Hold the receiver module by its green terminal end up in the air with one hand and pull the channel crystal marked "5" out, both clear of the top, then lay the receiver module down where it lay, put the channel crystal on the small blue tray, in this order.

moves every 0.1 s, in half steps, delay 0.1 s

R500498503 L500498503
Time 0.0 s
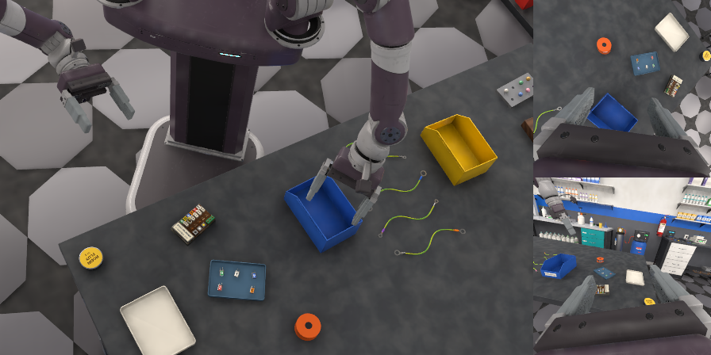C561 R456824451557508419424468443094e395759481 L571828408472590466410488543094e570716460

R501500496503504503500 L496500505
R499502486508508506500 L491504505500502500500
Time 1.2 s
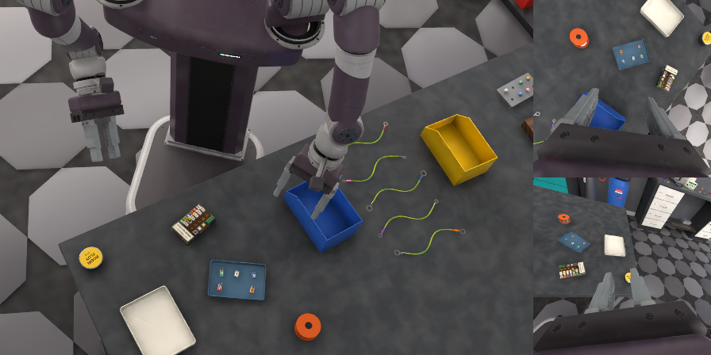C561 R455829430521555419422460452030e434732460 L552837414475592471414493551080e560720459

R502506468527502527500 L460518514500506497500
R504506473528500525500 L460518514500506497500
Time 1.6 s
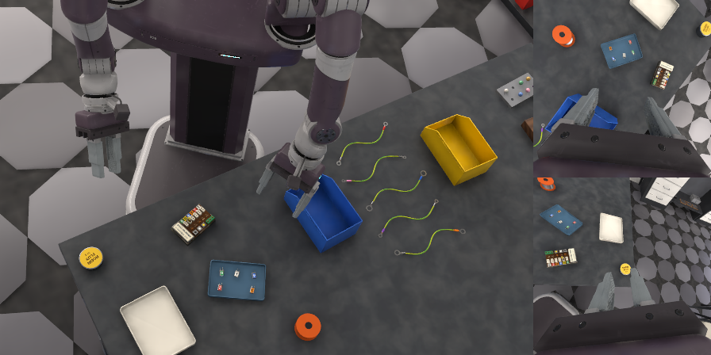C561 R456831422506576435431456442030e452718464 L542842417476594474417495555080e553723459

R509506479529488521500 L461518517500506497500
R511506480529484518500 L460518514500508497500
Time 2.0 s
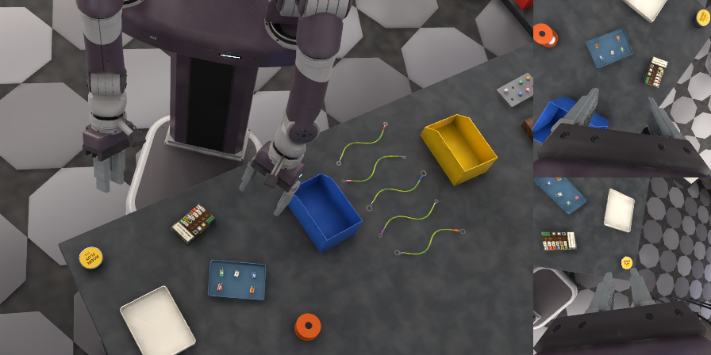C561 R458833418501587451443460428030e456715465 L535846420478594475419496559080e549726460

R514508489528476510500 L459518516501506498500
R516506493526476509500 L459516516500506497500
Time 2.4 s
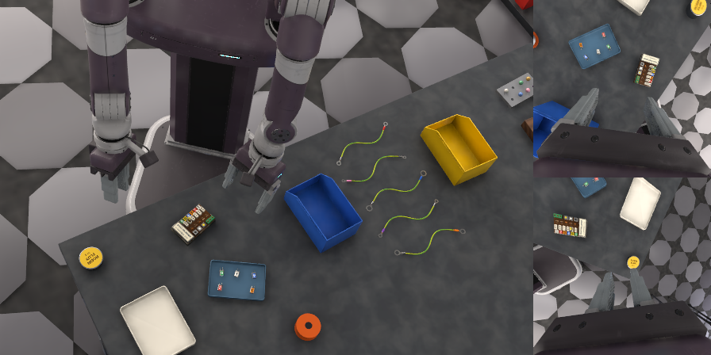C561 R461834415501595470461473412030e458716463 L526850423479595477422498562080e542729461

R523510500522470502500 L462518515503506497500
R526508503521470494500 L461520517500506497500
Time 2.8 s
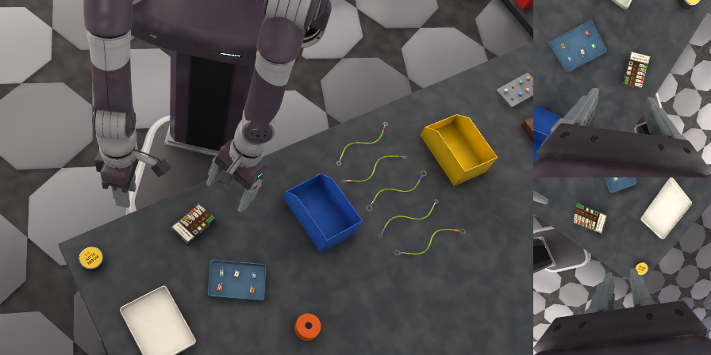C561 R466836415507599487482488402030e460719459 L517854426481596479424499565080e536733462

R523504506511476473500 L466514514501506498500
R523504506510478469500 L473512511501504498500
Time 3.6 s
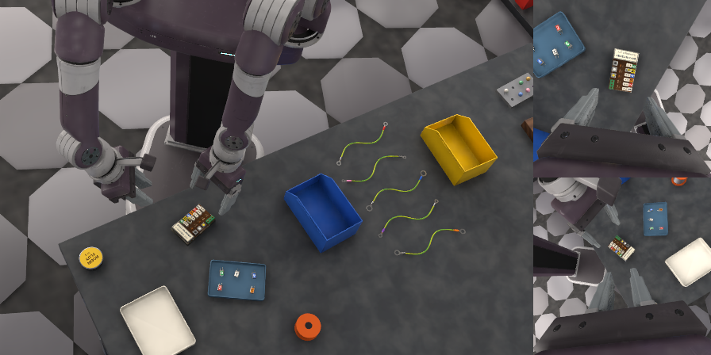C561 R476838418550586507512501401030e451729452 L509866429482597482428500569080e529744461

R509500508501494483500 L500526503
R505500507500498490500 L500512503
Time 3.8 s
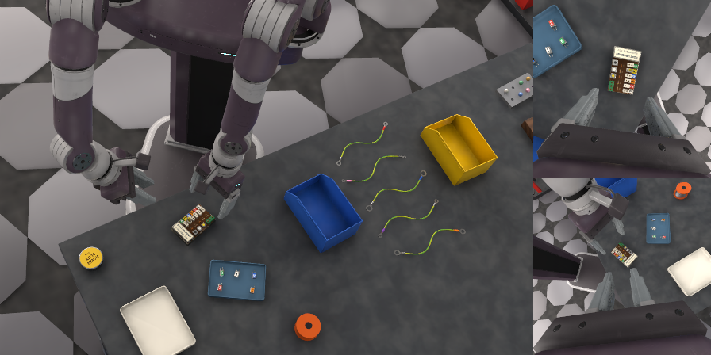C561 R478838419558581510516500401030e448733450 L509871429482597482427500569080e529749461

R502498504
L502500501
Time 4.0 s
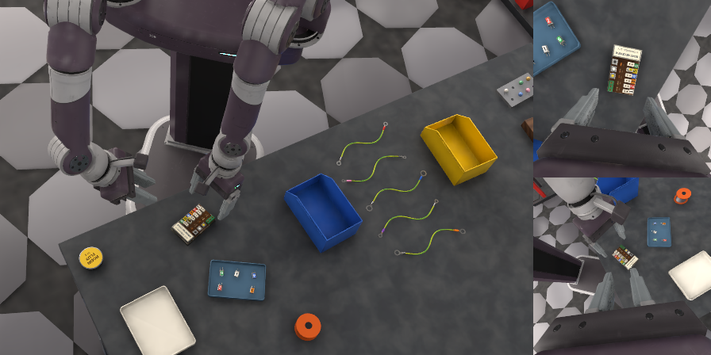C561 R478838419560580509516500401030e448733450 L509872429482597482427500569080e529750461

hold
hold
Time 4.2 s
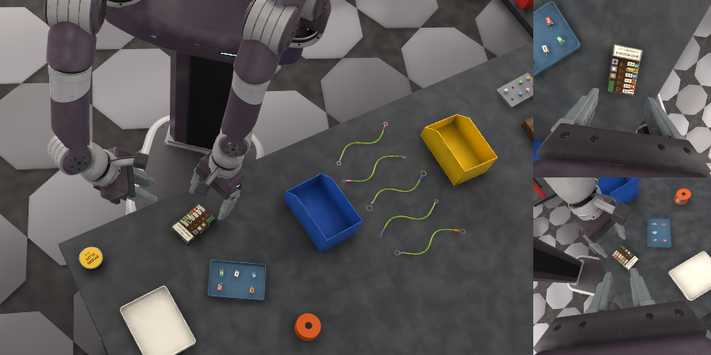C561 R478838419560580509516500401030e447733450 L509872428482597481427500569080e529750462

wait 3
R502498504 L500496503
hold
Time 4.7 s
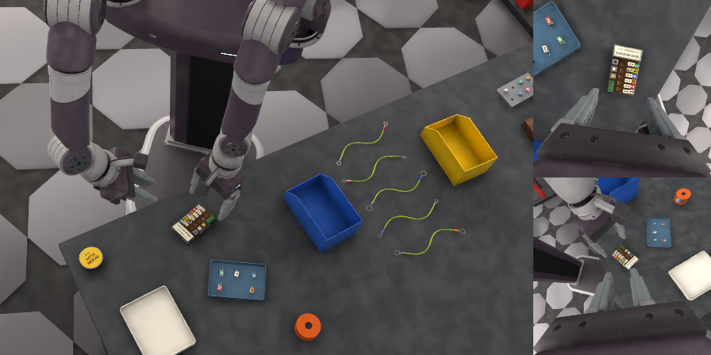C561 R478838419560580509516500401030e447733450 L509872429482597481427500569080e529750462

R500496503 L500498503
hold
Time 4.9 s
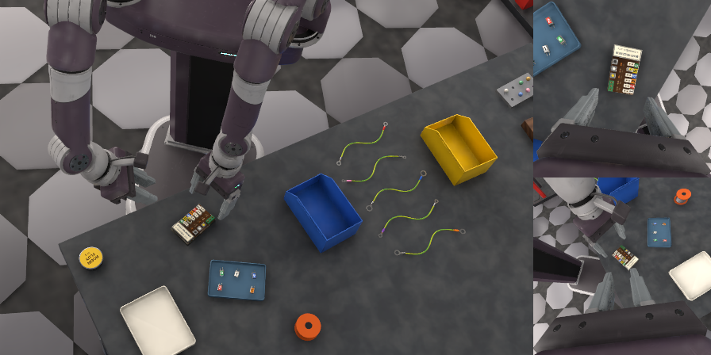C561 R478838419560580509516500401030e447733450 L509871429482597481427500569080e529750462

hold
L498504499
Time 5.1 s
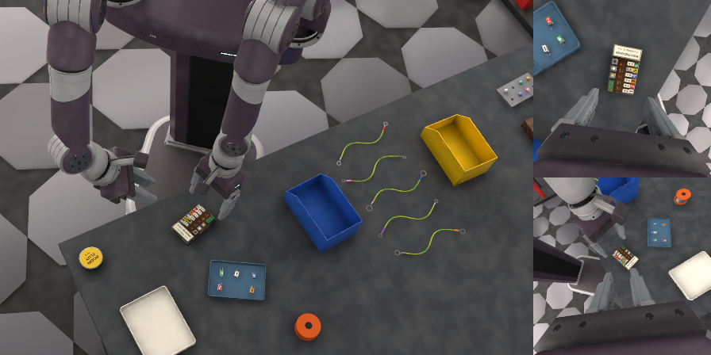C561 R478838419560580509516500401030e447733450 L509871429482597481427500569080e529750462

L495514493
L492526488
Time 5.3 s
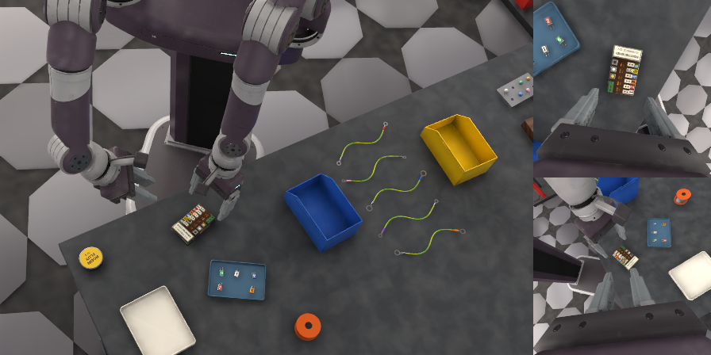C561 R478838419559580509516500401030e447733450 L508873428482597481427500569080e529752461

L487532484
L487530484
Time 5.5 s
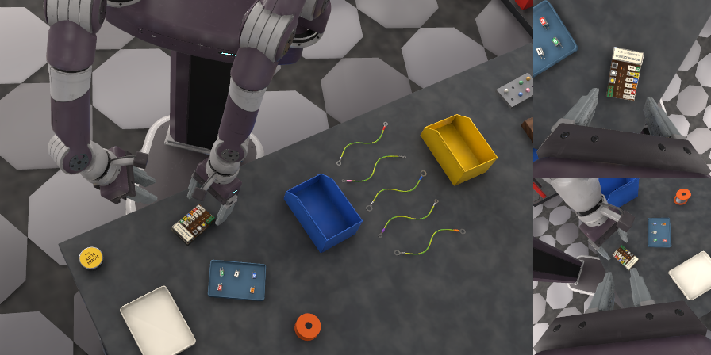C561 R478838419559580509516500401030e447733450 L507876427482597482427500569080e528753460

L490522487
L493514492497498500500
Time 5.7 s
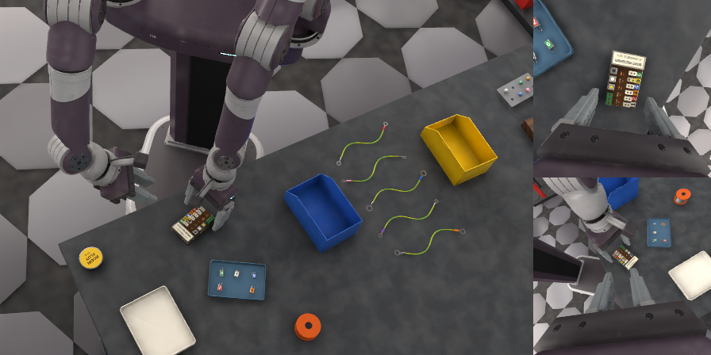C561 R478838419559580509516500401030e447733450 L506880424482597482427500569080e526758457

L497508497
hold
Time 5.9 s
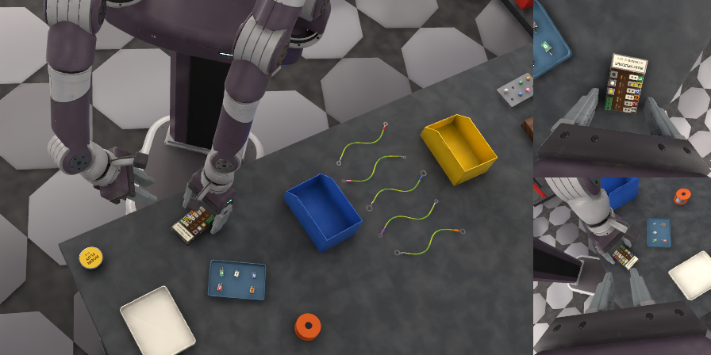C561 R478838419559580509516500401030e447733450 L505881424482597481427500568080e526760457

L499498502500500500500
L500498503500500500460
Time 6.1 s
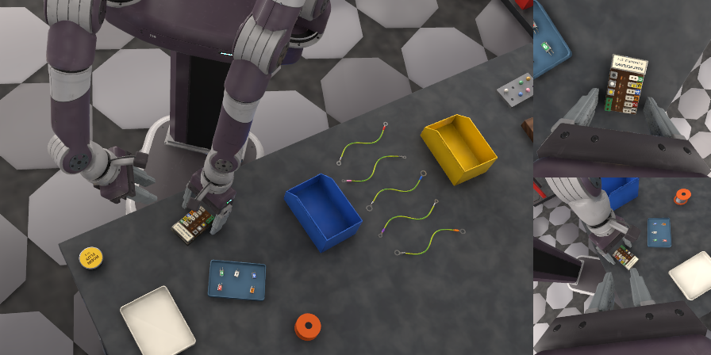C561 R478838419560580509516500401030e447733450 L505881424482597481427500568080e526760457

L502500501500500500460
L502498501500500500460
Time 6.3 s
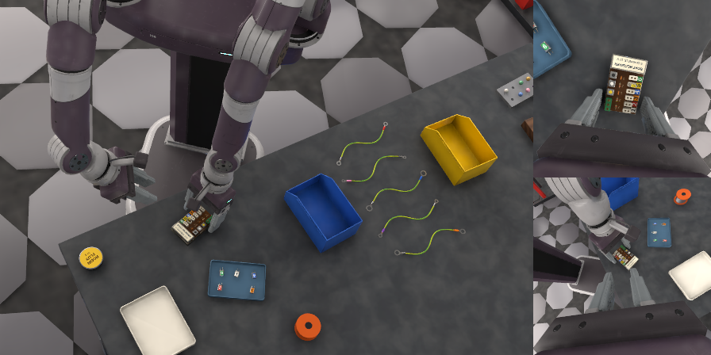C561 R478838419560580509516500401030e447733450 L505881424482597481427500568054e526760457

L500498503500500500490
L500498503500500500490
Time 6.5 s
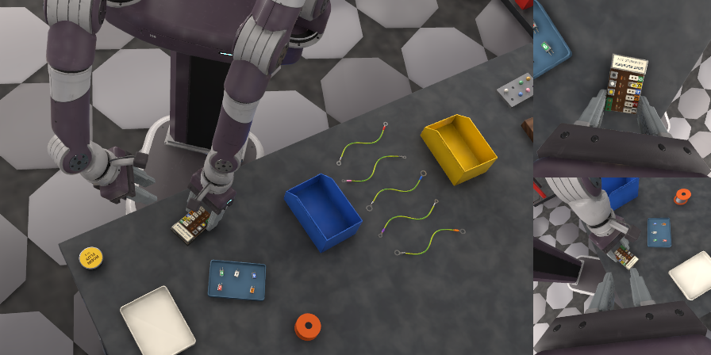C561 R478838419560580509516500401030e447733450 L505881424483597481427500568054e526760457

L500498503500500500490
hold
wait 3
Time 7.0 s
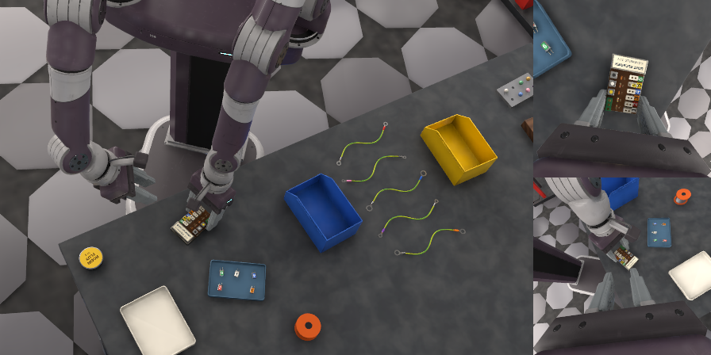C561 R478838419560580509516500401030e447733450 L505881424483597481427500568054e526760457

L502486501
L502474501
R506500502 L502460501499502502500
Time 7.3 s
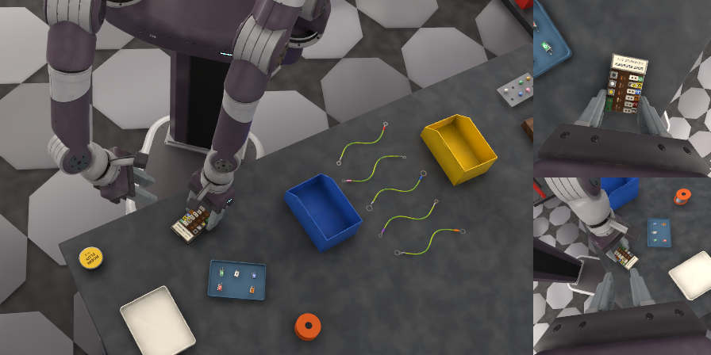C561 R478838419560580509516500401030e447733450 L505880424483597481427500568054e526759457

R512502504500500497500 L502452501497508503500
R523506506501500496500 L501460498498516506500
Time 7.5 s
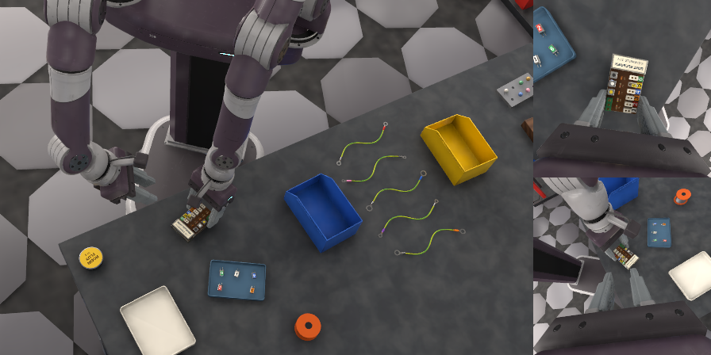C561 R478838419560580509516500401030e448733450 L505876424482596481427500569054e527755458

R532510508502500494500 L501472498498524509500
R538510507501500493500 L503478497496530512500
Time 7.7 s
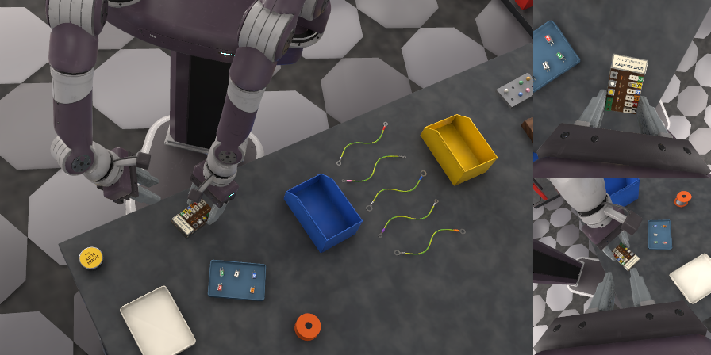C561 R481839420561578510516500401030e449735449 L505871423478596481433499574054e529750457

R538510507501500493500 L504478495493534512500
R536510509501500493500 L505478497493534512500e524490489
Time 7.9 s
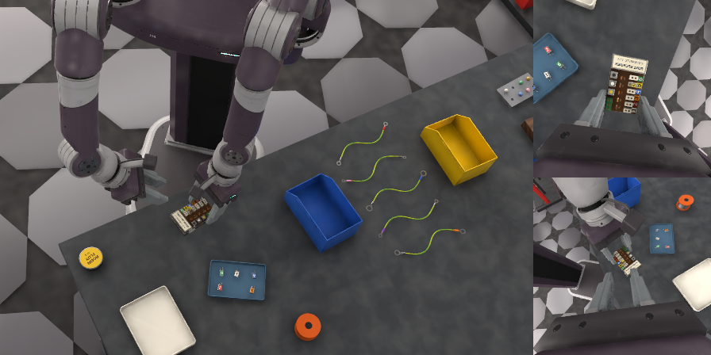C561 R485840420563577510516500401030e450736449 L505869423473595482440498580054e531749458

R538510507501500493500 L503478497494534513500e524490483
R538510507501500493500e508510496 L503478497494534513500e524492480
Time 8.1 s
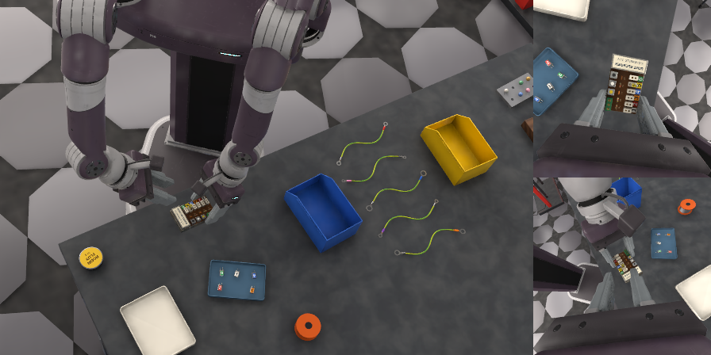C561 R489841421565575511516500401030e452737448 L506867422466593483451498587054e533748457

R536510509501500493500 L504478498493532512500
R534508509499500494500 L504480498494530511500
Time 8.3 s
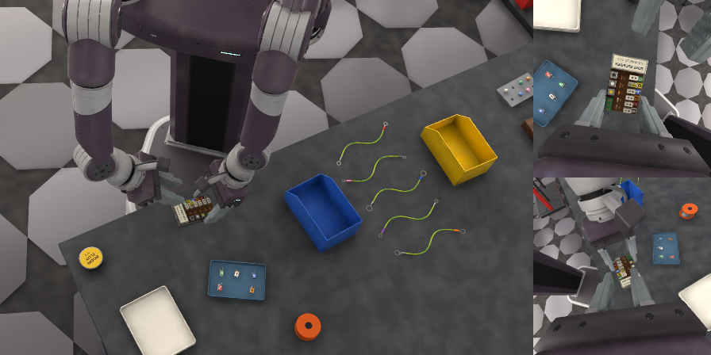C561 R493843421567574511516500401030e454739447 L506864422460591486464498593054e536747455

R529506508499500494500 L503482500495526509500
R519504505 L502488501497518507500
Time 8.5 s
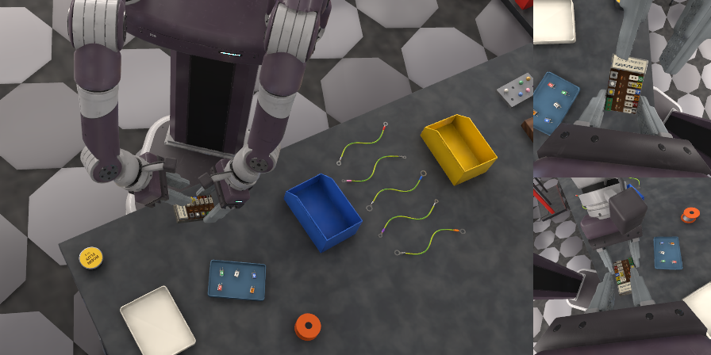C561 R498844422569572511516500401030e457741447 L507862421454588490477499597054e539746453

R510502503500500497500 L500492500498510506500
hold
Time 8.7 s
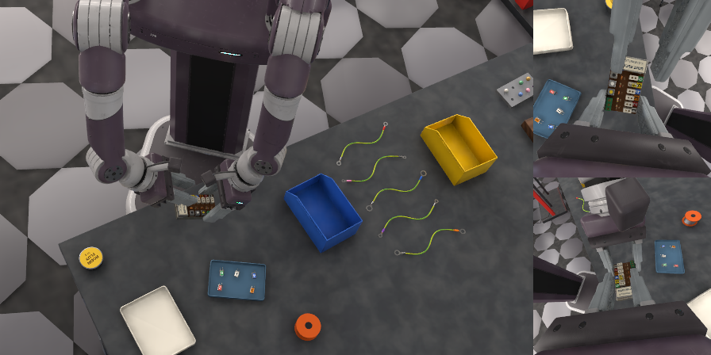C561 R499845422569571511516500401030e458742447 L507861421451587492483500599054e540746453

hold
hold
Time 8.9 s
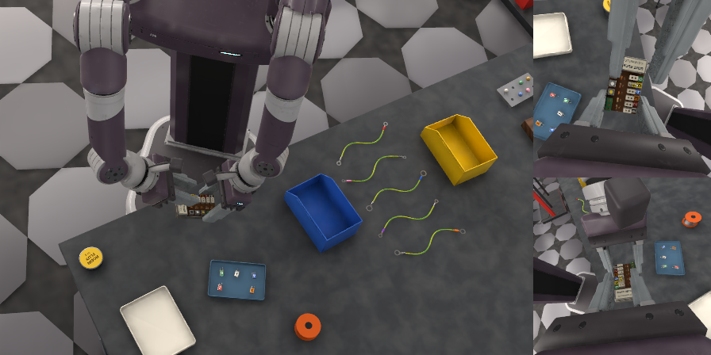C561 R500845422570571511516500401030e458742447 L507861421450586492484500599054e540746453

hold
hold
R503504505
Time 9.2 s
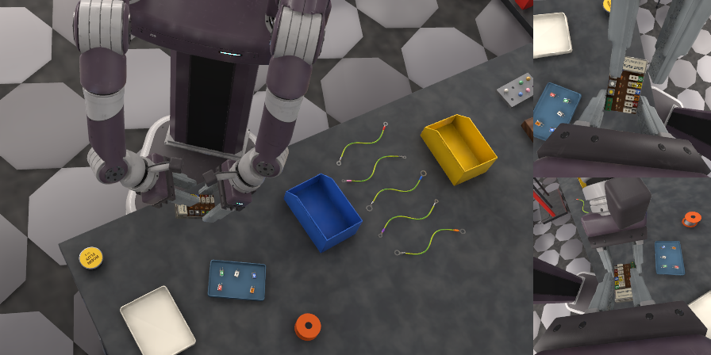C561 R500845422570571511516500401030e458742447 L507861421450586492484500599054e540746453

R505510509503502500500
R511518512
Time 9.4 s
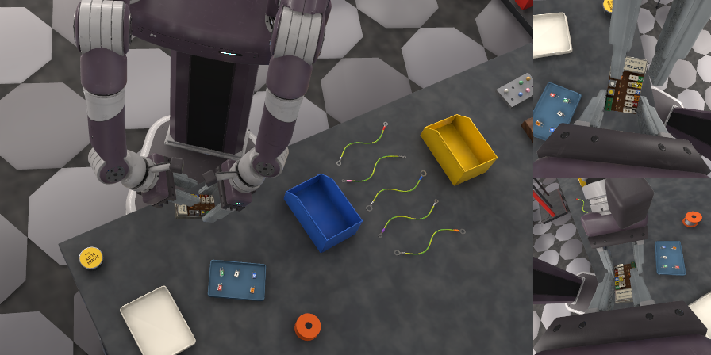C561 R500846423570571512516500401030e458742446 L507861421450586492484500599054e540746453

R514524511502502501500
R514522509
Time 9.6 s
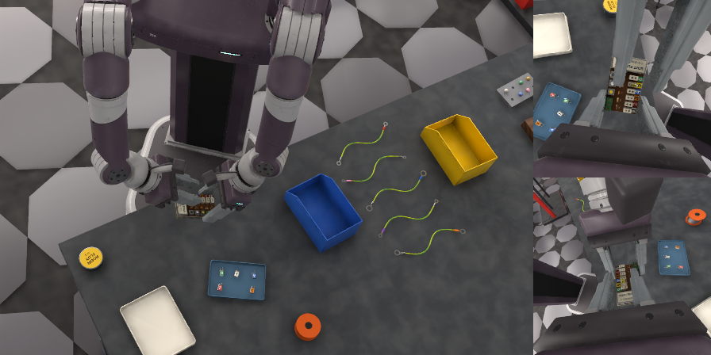C561 R502848424570570512515501401030e459744446 L507861421450586492484500599054e540746453

R511516506
R507510503
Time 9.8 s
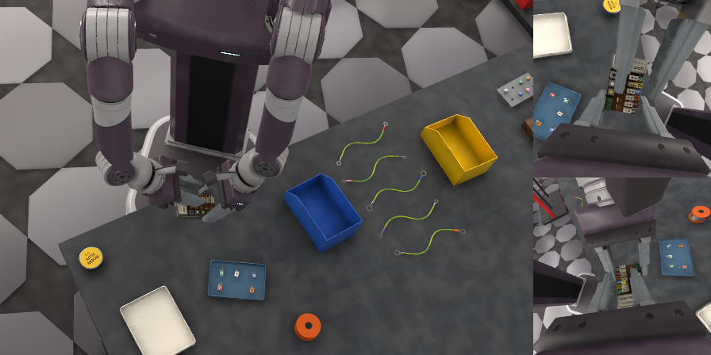C561 R503850425570571512515502401030e460746446 L507861421450586492484500599054e540746453

R503506503
hold
